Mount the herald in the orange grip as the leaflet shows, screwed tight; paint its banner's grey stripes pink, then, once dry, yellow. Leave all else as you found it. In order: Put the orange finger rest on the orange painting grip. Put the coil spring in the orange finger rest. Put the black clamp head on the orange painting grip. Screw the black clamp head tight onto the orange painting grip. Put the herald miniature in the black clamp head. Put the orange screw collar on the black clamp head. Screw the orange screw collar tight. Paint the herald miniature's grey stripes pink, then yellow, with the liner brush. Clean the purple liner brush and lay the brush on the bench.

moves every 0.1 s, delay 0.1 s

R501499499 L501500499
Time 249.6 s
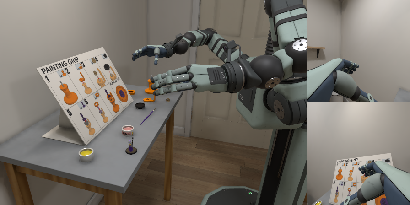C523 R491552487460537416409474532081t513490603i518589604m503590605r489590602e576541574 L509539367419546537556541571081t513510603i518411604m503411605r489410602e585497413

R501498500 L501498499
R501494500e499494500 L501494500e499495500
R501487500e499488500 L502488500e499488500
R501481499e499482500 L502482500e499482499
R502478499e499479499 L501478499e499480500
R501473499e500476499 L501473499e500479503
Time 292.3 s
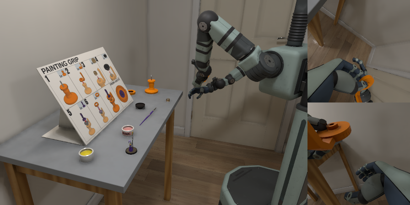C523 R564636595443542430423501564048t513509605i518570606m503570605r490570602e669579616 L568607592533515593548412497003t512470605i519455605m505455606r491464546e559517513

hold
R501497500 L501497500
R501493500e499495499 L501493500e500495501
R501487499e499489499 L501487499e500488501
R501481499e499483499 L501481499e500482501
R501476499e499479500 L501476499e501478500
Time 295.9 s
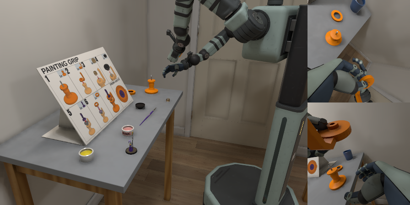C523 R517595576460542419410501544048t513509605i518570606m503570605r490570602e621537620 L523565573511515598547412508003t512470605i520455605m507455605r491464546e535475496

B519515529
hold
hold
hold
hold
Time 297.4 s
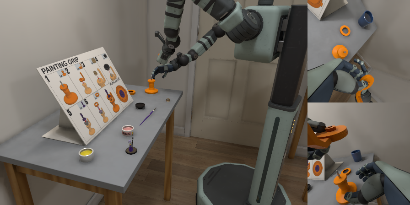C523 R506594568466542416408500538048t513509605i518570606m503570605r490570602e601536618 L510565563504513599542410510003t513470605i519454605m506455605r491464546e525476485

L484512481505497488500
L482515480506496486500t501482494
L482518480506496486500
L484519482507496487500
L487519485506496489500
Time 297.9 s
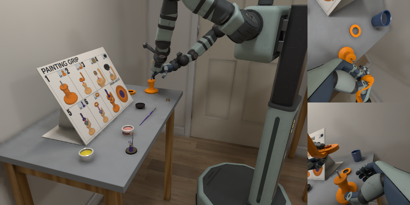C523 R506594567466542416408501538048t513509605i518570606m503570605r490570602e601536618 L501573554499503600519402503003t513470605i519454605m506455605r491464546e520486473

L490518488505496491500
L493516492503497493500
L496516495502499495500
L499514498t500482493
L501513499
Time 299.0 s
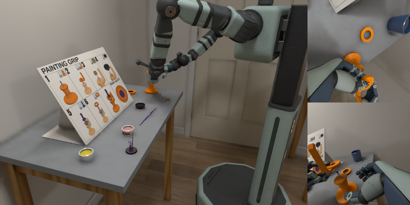C523 R506594567466542416408500538048t513509605i518570606m503570605r490570602e601536618 L496585549494496600505400496003t513470605i519454605m506455605r491464546e515501468

L502499501
hold
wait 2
L502501500500500502500
L503503501500500503500
L504504502500500503500
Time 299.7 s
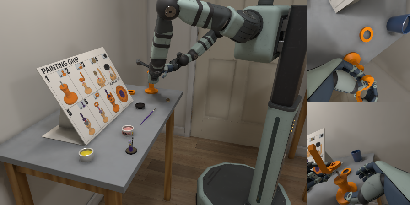C523 R506594567466542416408500538048t513509605i518570606m503570605r490570602e601536618 L496585549494496600507400496003t513470605i519454605m506455605r491464546e514502469

L503504501
L502503500499500502500
L501503500
L502502500
hold
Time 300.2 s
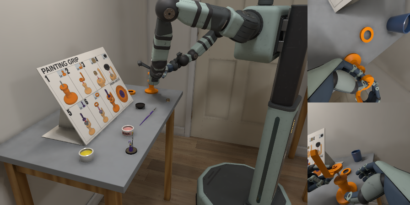C523 R506594567466542416408500538048t513509605i518570606m503570605r490570602e601536618 L497588550494496600510401497003t513470605i519454605m506455605r491464546e514503470

hold
L501499500
L500500500t499482493
hold
L501500500
L501501500
hold
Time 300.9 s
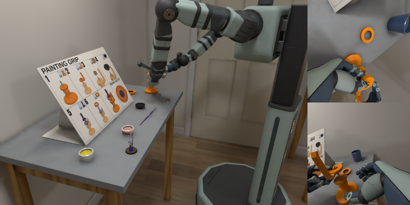C523 R506594567466542416408500538048t513509605i518570606m503570605r490570602e601536618 L496588550494497600510401497003t512470605i519454605m506455605r491464546e514504470

L502501500
L502501500
L502501500
L501501500
hold
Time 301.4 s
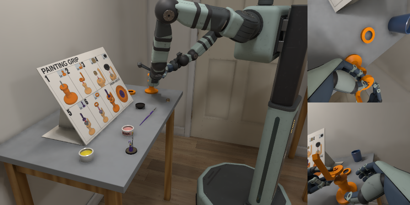C523 R506594567466542416408500538048t513509605i518570606m503570605r490570602e601536618 L497589550494497600510401497003t512470605i519454605m506455605r491464546e513505470

hold
hold
L502500501
hold
L502501501
L501502501i499507497
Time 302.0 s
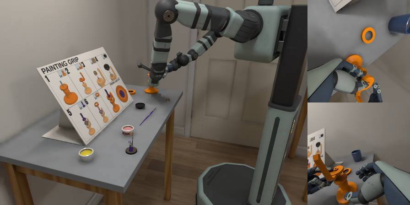C523 R506594567466542416408500538048t513509605i518570606m503570605r490570602e601536618 L496590550494496600510401497003t512470605i519454605m506455605r491464546e513505471

L501502500
L501503500
hold
Li499506498m499507496
hold
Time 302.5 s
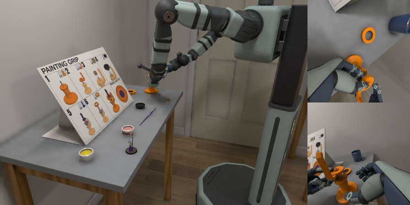C523 R506594567466542416408500538048t513509605i518570606m503570605r490570602e601537618 L496590550494496600510401497003t512471605i519455605m505457605r491464546e513506471

L502502500
Lt499485495i500504499m500504498
L502500500t500495498i500501499m500501499
L502498500t500501500i500500499m500499500
L502497500i499499500
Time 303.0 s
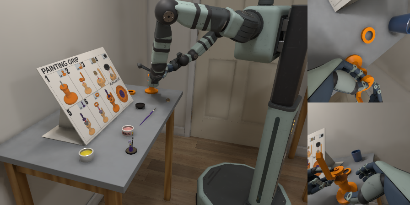C523 R506594567466542416408500538048t513509605i518570606m503570605r490570602e601537618 L496590550494496600510401497004t513472605i520454605m505457605r491464546e513506471

L502497500i500499500m500499500
L501497499t500500499i500498501m500499500
L501497499t500502500i500497500m500497500
L502498498t500504499i500495500m500492499r500501503
L502499497t500502500m500492500r500502505
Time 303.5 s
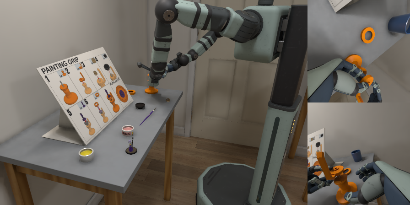C523 R506594567466542416408500538048t513509605i518570606m503570605r490570602e601536618 L496589549494497600510401497009t513474605i519452605m505454605r491464546e513505470

L501501496t500500499m500495500r500502506
L501502495t500498499m500496501r500501505
L501504495m500496501r500500504
L502504496t500498500m500498501r500500503
L502503496m500500501
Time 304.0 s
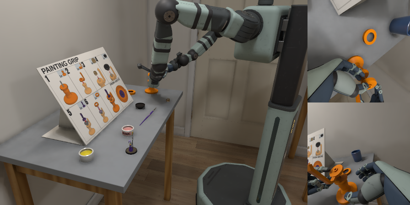C523 R506594567466542416408501538048t513509605i518570606m503570605r490570602e601536618 L497590547494497600510401497014t513474604i519448605m505447605r491466554e513506469

L502502496m500501500
L502501494
L502500492
L502496489
L502494487
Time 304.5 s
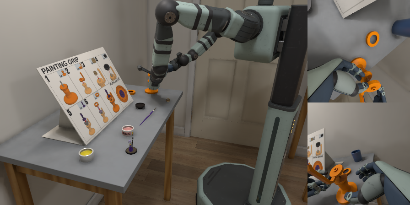C523 R506594567466542416408501538048t513509605i518570606m503570605r490570602e601536618 L497592544494497600510401497013t513473604i519448605m505447605r491466555e514507467

L502492485
L502491486
L502493491
hold
hold
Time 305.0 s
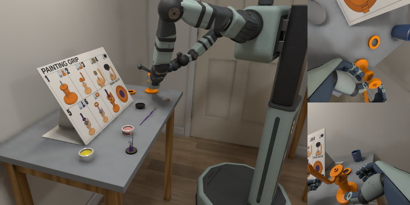C523 R506594567466542416408500538048t513509605i518570606m503570605r490570602e601536618 L497588538494497600510401497013t513473604i519448605m505448605r491466555e516503461

hold
Lt500501501i501498501m500501500
Lt500509502i500489503m500506497
Lt499522502i498476502m499515480
Lt500531499i497469499m500515467
Lt500529497i494473496m500509463
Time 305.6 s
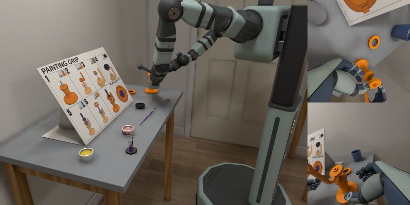C523 R506594567466542416408500538048t513509605i518570606m503570605r490570602e601536618 L497588538494497600510401497023t512481606i520438608m505455600r491466555e516503461

Li495484496m501501477
Li496494498m501500489
Li498498499m500500496
Lm500500498
L500492498t500493501i499503501
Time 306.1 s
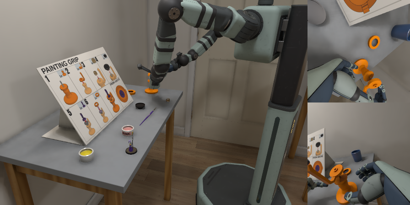C523 R506594567466542416408500538048t513509605i518570606m503570605r490570602e601536618 L497588538494497600510401497060t512510603i513411604m505464563r491466555e516503461

L499481494t500489501i500506501
L498476493500504505500t500487501i500509501
L497481495499510513500t500488500i500510500
L496486498499516520500t500489500i500510500
L495488501498519524500t500489500i500510500
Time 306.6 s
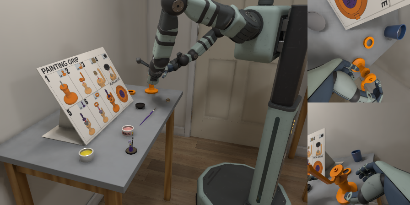C523 R506594567466542416408500538048t513509605i518570606m503570605r490570602e601536618 L496581535501497600518402497042t513497605i513421605m505463562r491466555e518497459

L495488503498519525500t500494500i500511500
L496490503498519526500t500496500i500510500
L498492504498520526500t500498500i500505500
L498493504498520525500i500503500
L498493505498520525500t500497500
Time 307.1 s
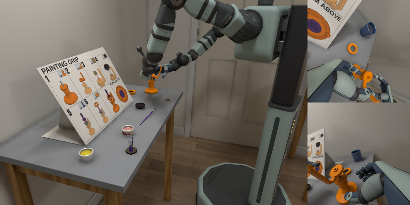C523 R506594567466542416408501538048t513509605i518570606m503570605r490570602e601536618 L494576536534509594556418488025t512487605i513436605m505463562r491466555e518493464

L498494506498520526500t500495499i500507499
L499495506498520526500t500499500i500501500
L499495507498520526500t500497500i500503500
L500495507498520525500t500501500i500498500
L500495508498520525500
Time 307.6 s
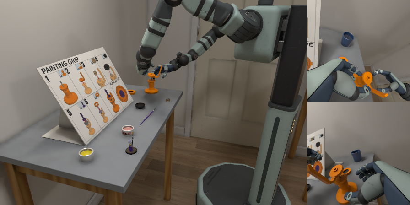C523 R506594567466542416408501538048t513509605i518570606m503570605r490570602e601536618 L493575539556534576579449465020t513484604i513439605m505463562r491466555e518490472

L501496508498520525500e500496523
L501497508498520525500
L501498509498521526500
L502498509498520525500
L503499509498520525500
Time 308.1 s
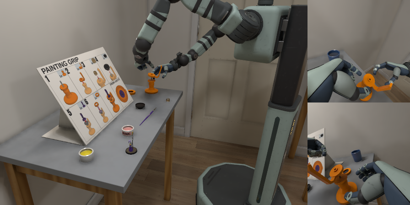C523 R506594567466542416408501538048t513509605i518570606m503570605r490570602e601536618 L493574542557563552576483437021t512484604i513438605m505463562r491466555e518487482

L503499509499520525500
L503501510499520525500
L504503512498521525500
L504506511498520524500
L504508509499517522500
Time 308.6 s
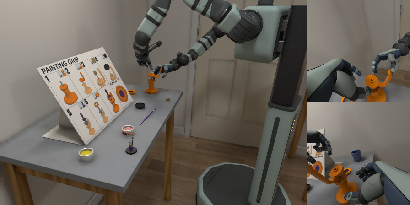C523 R506594567466542416408500538048t513509605i518570606m503570605r490570602e601536618 L493576547538587531549510414021t512484604i513438605m505463562r491466555e520485493

L503511505499513516500
L503514503499508510500
L502512502
hold
L501501500
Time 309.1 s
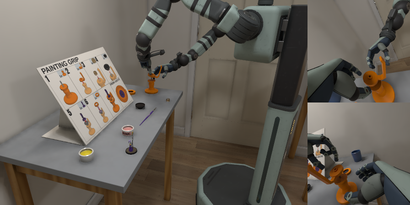C523 R506594567466542416408501538048t513509605i518570606m503570605r490570602e601536618 L493582549521595523527517405021t512484604i513438605m505463562r491466555e520487500

hold
hold
L502501500
L503504500
L503505500
L502505500
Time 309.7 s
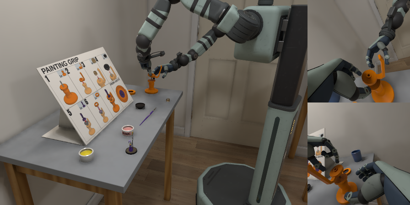C523 R506594567466542416408500538048t513509605i518570606m503570605r490570602e601536618 L493583549521595523528517405021t512484604i513438605m505463562r491466555e520488500

L501503500
L502503500
L502502500
L502502500
L501502500
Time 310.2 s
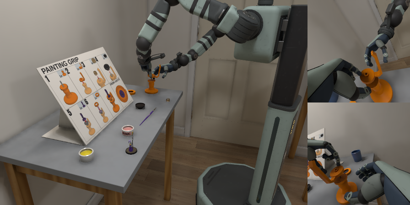C523 R506594567466542416408500538048t513509605i518570606m503570605r490570602e601536618 L494586549521595523528517405021t512484604i513438605m505463562r491466555e519490500

L501502500
L501501500
L502501500
L502501500
L502502500
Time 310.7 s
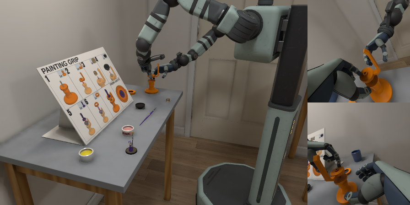C523 R506594567466542416408500538048t513509605i518570606m503570605r490570602e601536618 L494587549521595523527517405021t512484604i513438605m505463562r491466555e519491500

hold
hold
hold
L500490495500501500500t500502500i500498500
L500481488501501499500
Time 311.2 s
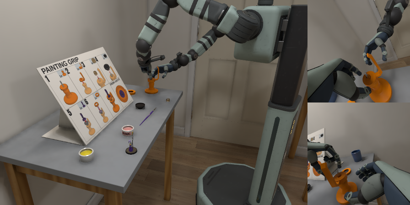C523 R506594567466542416408500538048t513509605i518570606m503570605r490570602e601536618 L494588549521595523527517405021t512484604i513438605m505463562r491466555e518492500

L506480477502503495500
L513487466502504491500
L518504462500505489500
L520520463498505489500
L521530465495505489500
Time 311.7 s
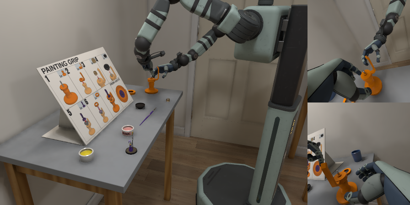C523 R506594567466542416408500538048t513509605i518570606m503570605r490570602e601536618 L498582537532592524524516404024t512486604i513436605m505463562r491466555e518489491

L521531466493504490500
L522530470492503493500
L522527476493502495500
L518523487495501497500
L513519496
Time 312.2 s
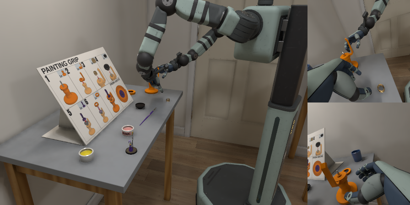C523 R506594567466542416408501538048t513509605i518570606m503570605r490570602e601536618 L509598520547587512520503402024t512486604i513436605m505463562r491466555e514500488

L507510501
L503503501
hold
hold
L506503502
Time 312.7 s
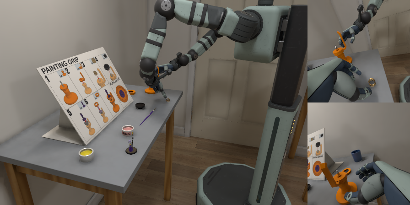C523 R506594567466542416408500538048t513509605i518570606m503570605r490570602e601536618 L512603519548587510520500402024t512486604i513436605m505463562r491466555e513503489

L510508503
L511511503500500499500
L509510502
L508510501
L507509501
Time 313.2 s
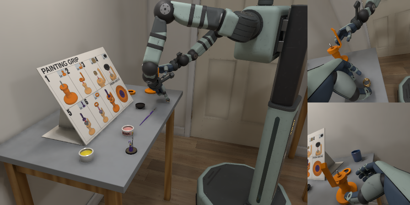C523 R506594567466542416408501538048t513509605i518570606m503570605r490570602e601536618 L516608520549587510520500402024t512486604i513436605m505463562r491466555e512507490

L505505501
hold
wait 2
Lt500496500i500503500
Lt500495500i500504500
Lt500495500
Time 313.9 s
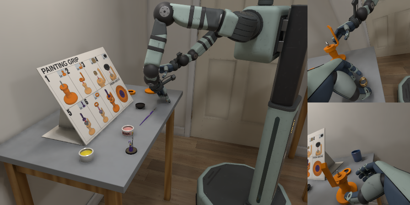C523 R506594567466542416408500538048t513509605i518570606m503570605r490570602e601536618 L517610521549586510520500402022t512485604i513437605m505463562r491466555e512509491

Lt500496500i500504500
Lt500496500i500504500
hold
Lt500496500i500504500
Lt500496500i500504500
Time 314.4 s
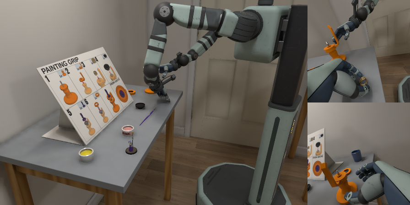C523 R506594567466542416408500538048t513509605i518570606m503570605r490570602e601536618 L517610521549587510520500402013t513479604i513442605m505463562r491466555e512509491

hold
Lt500496500i500504500
Lt500496500i500504500
Lt500499500i500501500
Lt500495498i500505498m500500498r500500499
Lm500500497r500500497
Lt501493498i501507498
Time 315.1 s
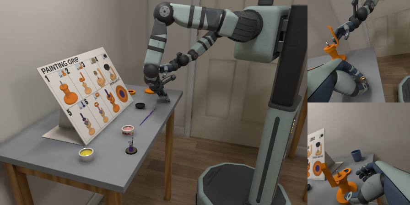C523 R506594567466542416408500538048t513509605i518570606m503570605r490570602e601536618 L517610521549586510520500402008t513475605i513446605m505463562r491466555e512509491

Lm500500497
Lr500500498
Lt500493499m500500497r500500498
hold
L501495500m500500497r500499498
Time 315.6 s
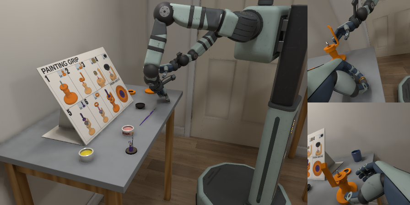C523 R506594567466542416408500538048t513509605i518570606m503570605r490570602e601536618 L517610521549587510520500402007t513474604i513447605m505463558r491466551e512509491

L501488500
L501478501
L501470501
L497464503501500501500
L490461507504498502500
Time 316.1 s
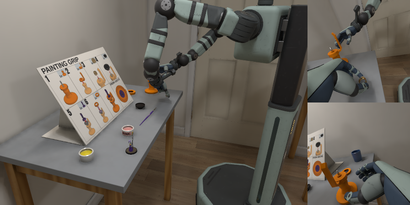C523 R506594567466542416408500538048t513509605i518570606m503570605r490570602e601536618 L517602521549587510520500402007t512474605i513447605m505463555r491465549e514501491

L479464514508495504500
L468470519510493505500
L464476526509494505500
L468478534507495504500
L476481541503498502500
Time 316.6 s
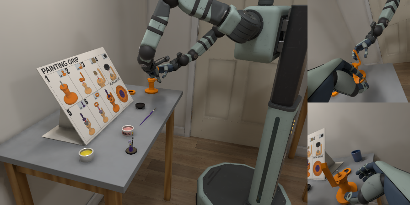C523 R506594567466542416408500538048t513509605i518570606m503570605r490570602e601536618 L504586529542588524527514405007t512474605i513447605m505463555r491465549e516492486

L484485545497502499500
L492490543492505496500t501493498r500499499
L498495536490506495500i500507498
L501501526492506496500
L501507517494504497500
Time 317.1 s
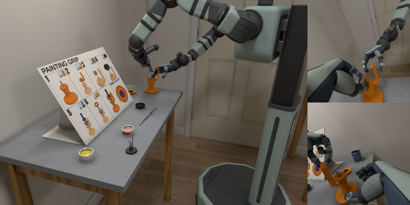C523 R506594568466542416408501538048t513509605i518570606m503570605r490570602e601536618 L496579550546587517523507403006t512474604i513447605m505463555r491464549e517493496

L501512509496502498500
L502514503
L502511501
hold
hold
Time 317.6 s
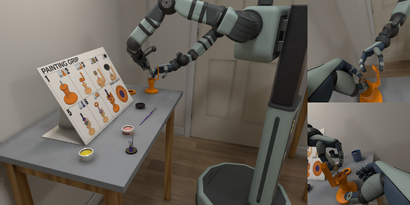C523 R506594567466542416408501538048t513509605i518570606m503570605r490570602e601536618 L496585555549587510520500402007t513474604i513447605m505463555r491464549e516499501

hold
L502501499
L501502498
L501504499
L501504500
L502505500
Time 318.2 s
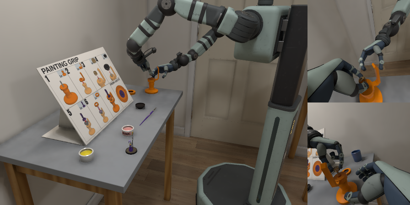C523 R506594567466542416408500538048t513509605i518570606m503570605r490570602e601536618 L496586554549587510520500402007t513474604i513447605m505463555r491464549e516500500

L502506500
L502506500
L502505500
L501504500
L501503500
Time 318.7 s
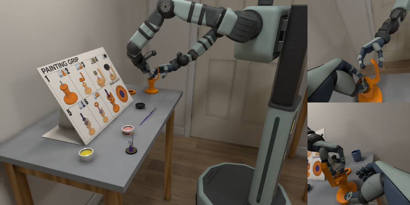C523 R506594567466542416408501538048t513509605i518570606m503570605r490570602e601536618 L496589554549587510520500402007t513474604i513447605m505463555r491464549e515502501

L502502499
L502502499
L502502500
L502502500
hold
